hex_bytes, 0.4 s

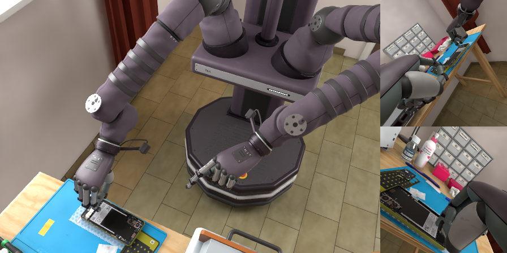R -239 808 388, -15 93 -35, -36 -38 -85, 0, tips 22 47 89, 16 43 141, 6 35 80, -9 32 71, -22 32 63. L 70 769 437, -30 94 -16, 83 34 44, 0, tips 34 -89 105, 29 -118 140, 5 -32 67, -8 -29 61, -21 -30 56. Camera 839, 0 77 63, 100 0 0

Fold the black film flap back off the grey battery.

87081581A800800800FFF800800800800800800800800800800800800800800800800800800800800800FFF800800800800800800800800800800800800800800800
